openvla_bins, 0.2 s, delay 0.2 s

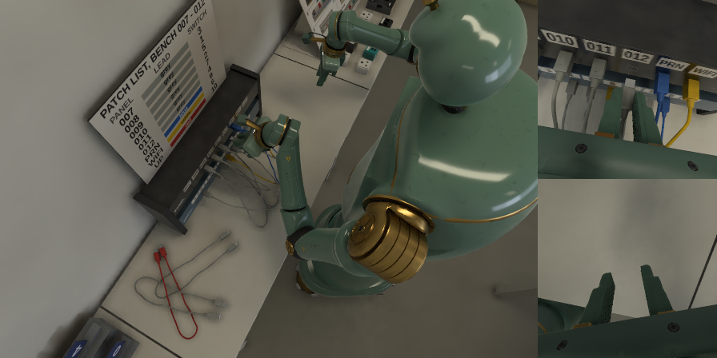R 172 -340 1072, -16 40 90, 5 -91 41, 33. L -88 -116 956, -61 0 79, 47 -81 36, 14. Base. Camera 998, -2 -41 -91

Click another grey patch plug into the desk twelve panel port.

128 128 128 128 128 128 76 125 126 129 128 128 128 0 128 128 128
